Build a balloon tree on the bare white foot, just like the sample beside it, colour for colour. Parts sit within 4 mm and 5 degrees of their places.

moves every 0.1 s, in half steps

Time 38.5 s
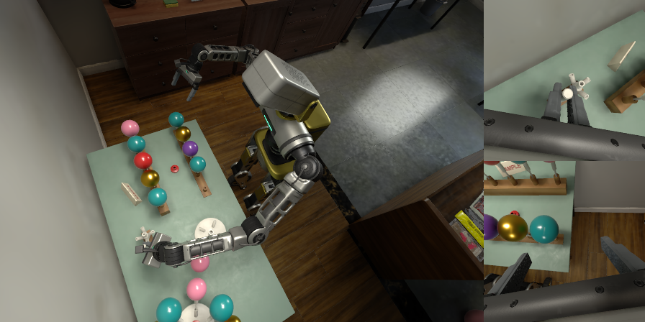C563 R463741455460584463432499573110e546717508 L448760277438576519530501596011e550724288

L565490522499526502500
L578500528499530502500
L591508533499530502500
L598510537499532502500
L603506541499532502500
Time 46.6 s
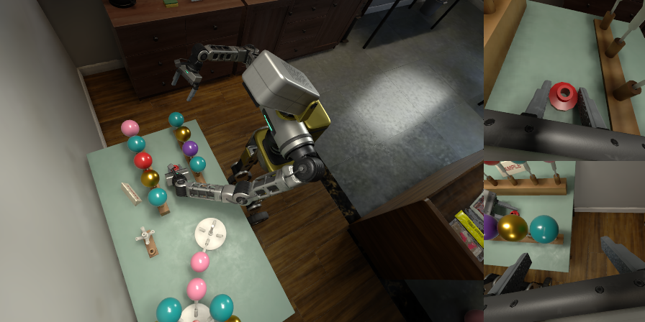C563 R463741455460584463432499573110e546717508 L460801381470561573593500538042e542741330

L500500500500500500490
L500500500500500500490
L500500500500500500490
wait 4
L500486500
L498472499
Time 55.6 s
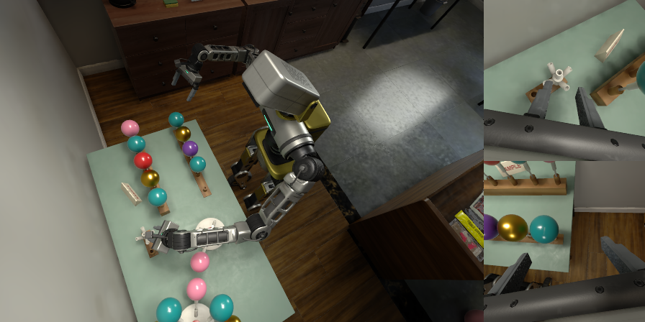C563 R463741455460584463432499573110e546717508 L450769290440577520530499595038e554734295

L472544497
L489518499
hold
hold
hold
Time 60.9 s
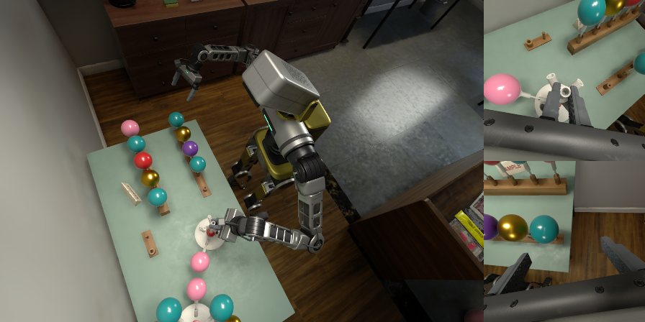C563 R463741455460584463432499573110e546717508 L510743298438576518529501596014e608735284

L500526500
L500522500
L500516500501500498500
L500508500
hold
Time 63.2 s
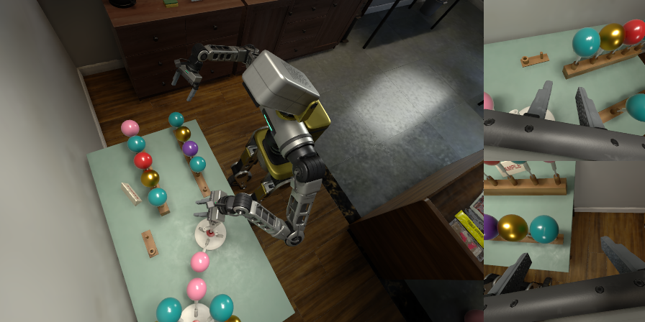C563 R463741455460584463432499573110e546717508 L492742313426567504506500600038e591745293

L427556550499484511500
L431560548499482511500
L430562545499480511500
L430564541499478511500
L431564534500476513500
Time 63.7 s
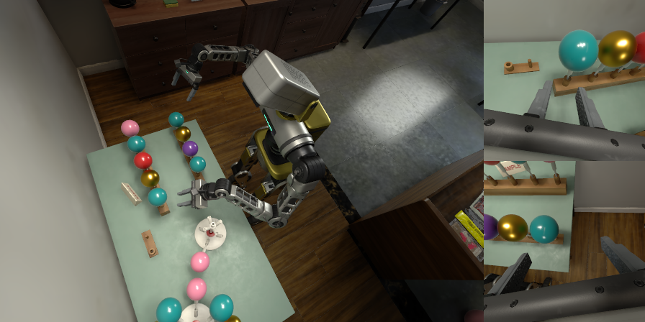C563 R463741455460584463432499573110e546717508 L473757325420559490488500599038e580755312

L436560524500478513500
L444552512500482509500
L467532503500490504500
L489514499499496502500
hold
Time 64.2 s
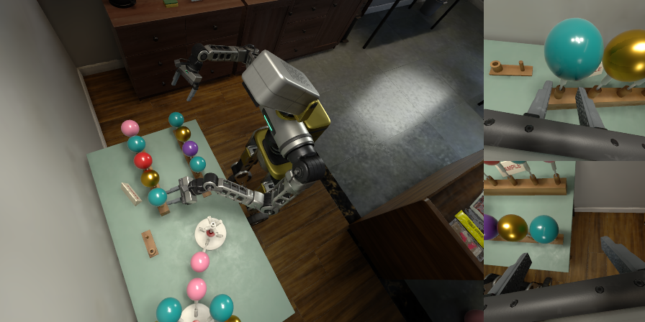C563 R463741455460584463432499573110e546717508 L461767328418553480475499597038e575757325

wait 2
L500502500
hold
L500502500
hold
L502502501
hold
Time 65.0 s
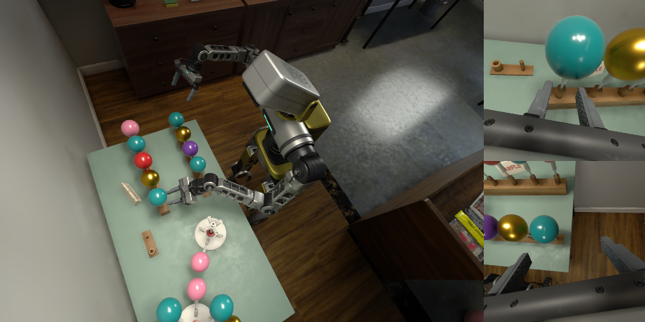C563 R463741455460584463432499573110e546717508 L462768328418553480475499597038e575757325

L500500500
L488506496
L470520493
L460526491
L462526492
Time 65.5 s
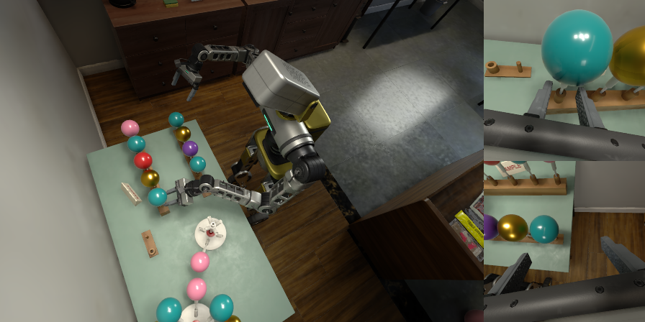C563 R463741455460584463432499573110e546717508 L456772327418553479475499597038e571756325

L468520493
L478514495
L488506496
L496504498
hold
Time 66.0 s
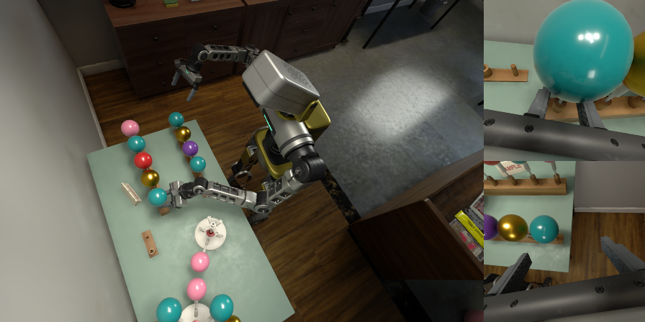C563 R463741455460584463432499573110e546717508 L451775325418553480475499597038e567755325

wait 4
L500498500
hold
hold
hold
L500500500501500498462
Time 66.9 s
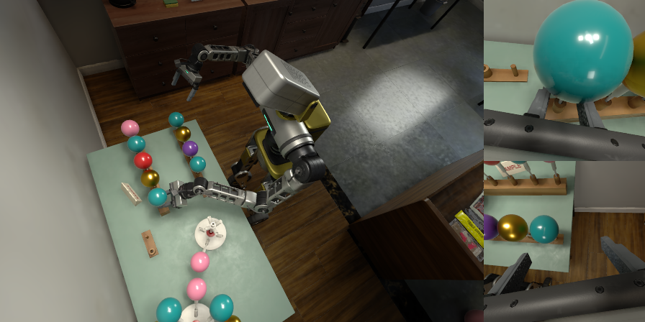C563 R463741455460584463432499573110e546717508 L451775325418553480475499597038e567755325

hold
hold
hold
hold
hold
hold
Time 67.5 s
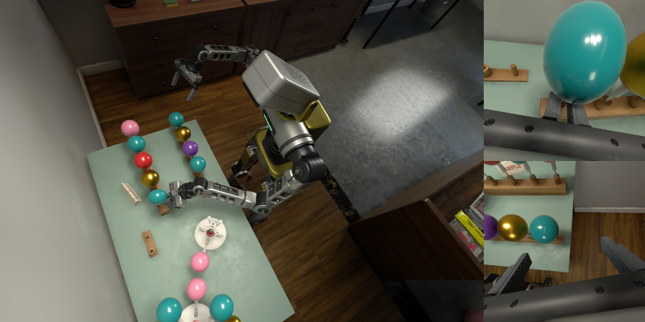C563 R463741455460584463432499573110e546717508 L451775325418554480475499597010e567755325

L500484500
L500466500
L500454500
L500452500500502500500
L500448504505508498500
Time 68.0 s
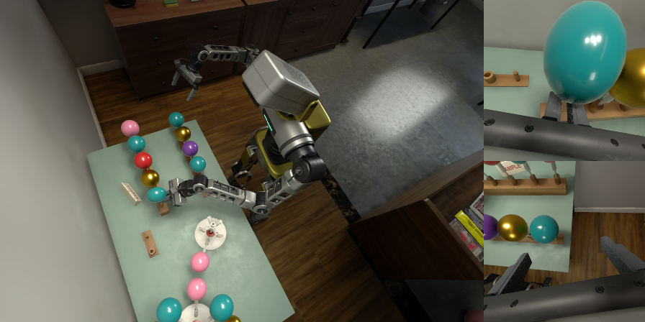C563 R463741455460584463432499573110e546717508 L451766326418554480476499597010e565754324

L500444509510518494500
L502444510513526493500
L503446511515532492500
L508450511515534492500
L512454506513536493500
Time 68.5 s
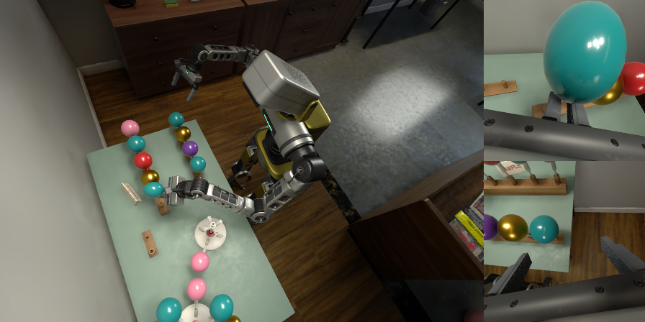C563 R463741455460584463432499573110e546717508 L452752328420560506499488599010e561749313

L519460498510536494500
L523464489510536494500
L530468477508538493500
L535472462504538493500
L543474446500536491500
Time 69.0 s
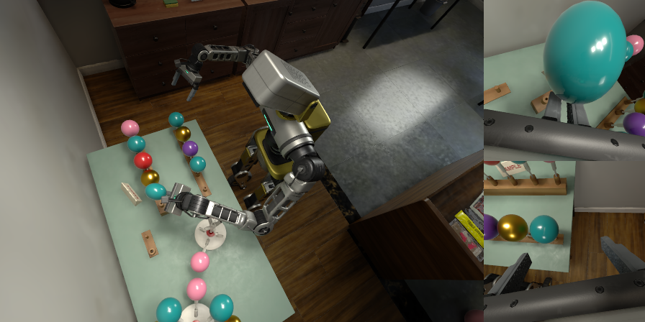C563 R463741455460584463432499573110e546717508 L459742323431563536531481593010e561741299

L551474432497530487500
L554476420497516480500
L553480417493500474500
L546484427492486471500
L538486439494476472500
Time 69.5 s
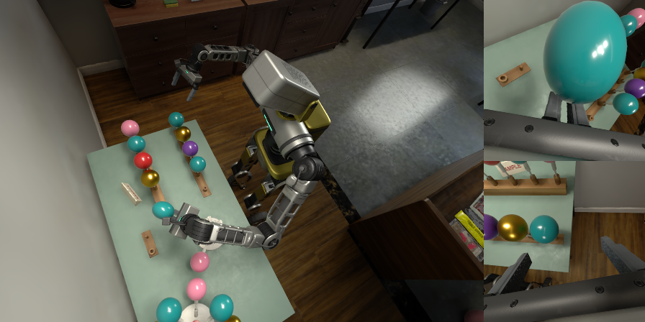C563 R463741455460584463432499573110e546717508 L473736303448576539535478591010e563731285

L530488450496472473500
L526492457498470474500
L526492462499470475500
L526492466500470478500
L525494468500470478500e505472478
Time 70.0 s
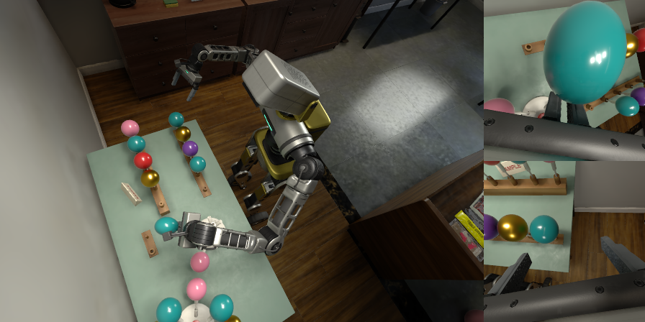C563 R463741455460584463432499573110e546717508 L480733292458587525504475597010e563726281

L525496472500470478500e514462469
L532498473501474480500e524462467
L538504479501478485500e532472472
L538514492502488492500e539484477
L531522505e539498486
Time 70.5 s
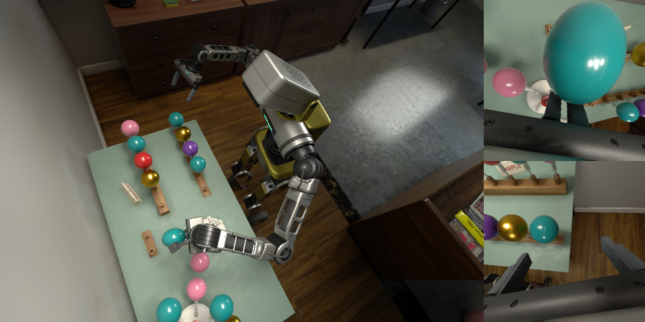C563 R463741455460584463432499573110e546717508 L489734286468593517479475595010e570718273

L517518506
hold
L500500500
hold
L502500501
L504504502
